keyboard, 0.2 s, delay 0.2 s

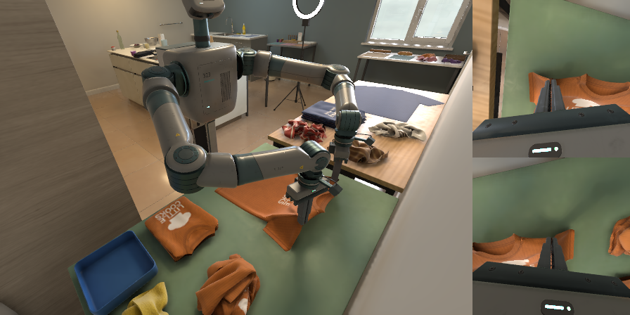R 204 605 485, 2 100 -3, -89 0 -46, 4. L 392 604 699, 3 100 -2, -38 -1 -93, 4. Base. Camera 699, -2 57 82, 100 4 0

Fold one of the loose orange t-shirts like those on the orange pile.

R> d1 r30 s3 k1 q1 l1 x3 L> d2 r29 s4 e1 l1 x4
